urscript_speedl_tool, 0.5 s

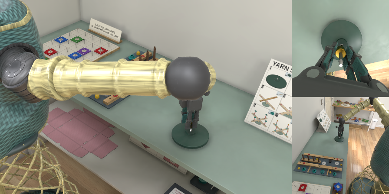R 203 1025 1201, -1 100 1, 29 1 -96, 28. Base. Camera 1109, 1 60 80, 100 -2 0

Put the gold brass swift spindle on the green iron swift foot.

speedl(in_tool([0.016, 0.000, 0.017, 0.00, 0.00, 0.00]), a=5)
rq_move(213)
set_base([0.000, 0.000, 0.000])
